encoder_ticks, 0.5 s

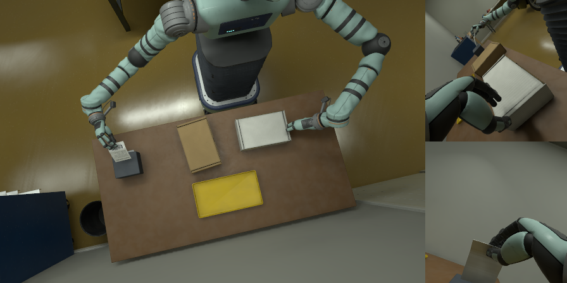R joints 5 36 52 77 141 -72 -40, 439 -593 873, 79 42 -44, 55 -19 81, 0, tips 13 36 103, 18 44 105, 3 48 104. L joints 75 64 -64 95 132 -69 -32, 519 148 843, -2 -3 -100, -1 100 -2, 30, tips 13 -18 104, 17 -61 105, 4 -60 105. Torso joints 167. Base. Camera 661 -240 1975, -14 3 -99, 22 98 0
2106,2459,2644,2926,3654,1231,1598,0,13,36,103,18,44,105,3,48,104,2903,2771,1322,3133,3553,1267,1679,30,13,-18,104,17,-61,105,4,-60,105,167,0,0,2048

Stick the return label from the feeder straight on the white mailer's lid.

2075,2495,2658,3010,3630,1289,1676,0,13,41,101,18,38,102,3,46,104,2903,2771,1322,3133,3553,1267,1679,30,13,-18,104,17,-61,105,3,-60,105,167,0,0,2048
